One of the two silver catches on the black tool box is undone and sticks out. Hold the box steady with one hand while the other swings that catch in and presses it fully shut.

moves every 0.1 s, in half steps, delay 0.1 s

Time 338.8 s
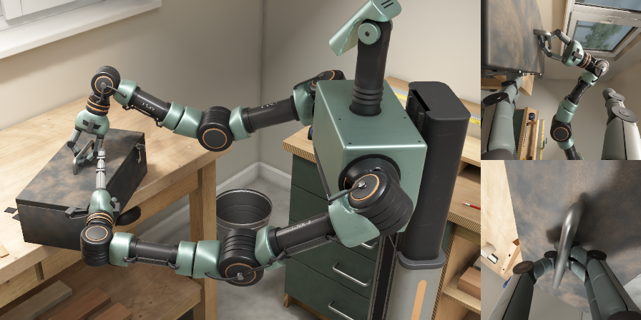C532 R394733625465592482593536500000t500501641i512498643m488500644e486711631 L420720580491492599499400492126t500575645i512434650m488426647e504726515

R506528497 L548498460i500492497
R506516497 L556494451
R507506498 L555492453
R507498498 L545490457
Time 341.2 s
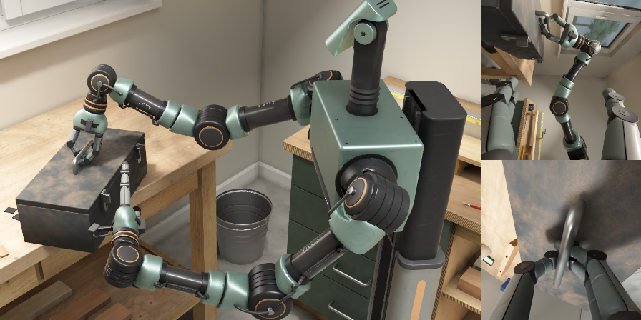C532 R394732625469593482595532500000t500501642i512499643m488500644e485710631 L437718563491491599498400491126t500575645i512426647m488426647e519743508

R503506497
hold
R506496500
hold
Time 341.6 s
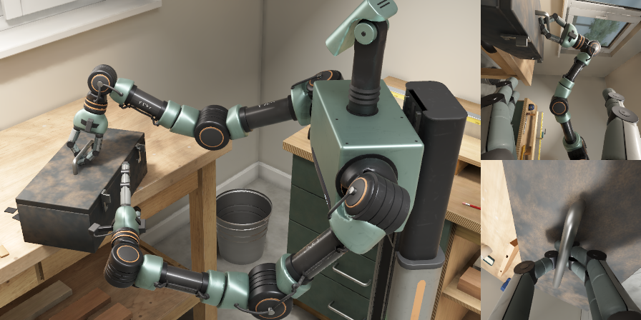C532 R394732625469593482595532500000t500501642i512499643m488500644e485709631 L437718563491491599498400491126t500575645i512426647m488426647e519743508

R503506497
R504496499
hold
R503506497
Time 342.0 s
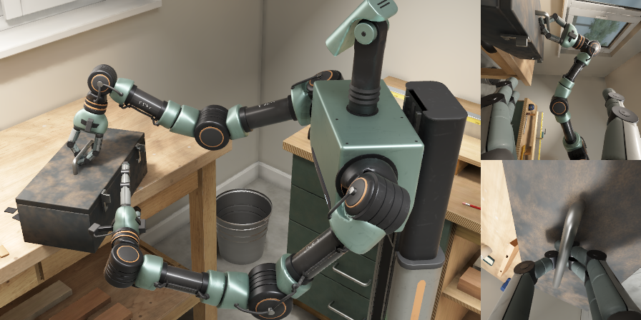C532 R394732625469593482595532500000t500501642i512499643m488500644e485709631 L437718563491491599498400491126t500575645i512426647m488426647e519743508

hold
R507496498
R507488501
R510476504
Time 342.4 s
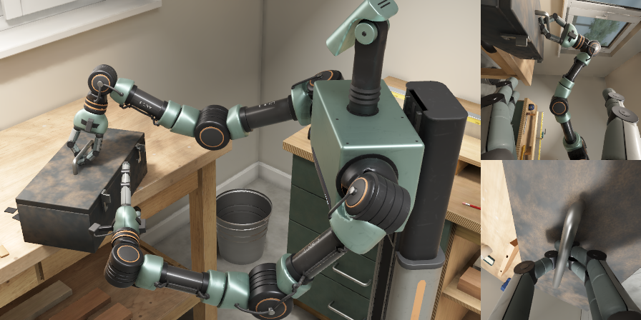C532 R394732625469593482595531500000t500501642i512499643m488500644e485709631 L437718563491491599498400491126t500575645i512426647m488426647e519743508

hold
R510476501
R508464500
R506458500
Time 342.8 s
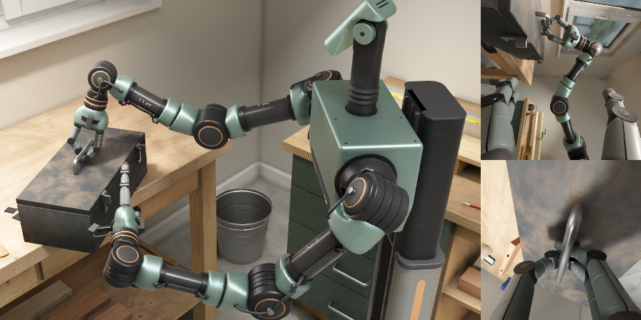C532 R395730625469593482595531500000t500501642i512499643m488500644e485709632 L437718563491491599498400491126t500575645i512426647m488426647e519743508

R509454506i500484491
R516458515
R522466527
R524478535
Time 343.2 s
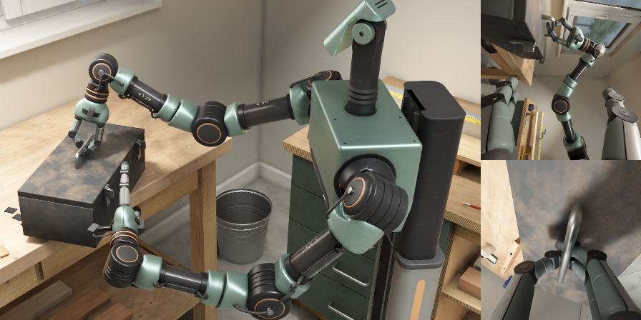C532 R396724628469593482595532500000t500502642i512500644m488501645e485707634 L436718564491491599498400491126t500575645i512426647m488426647e519743509

R527484544
R530486549
R535484556500502500500
R539486563
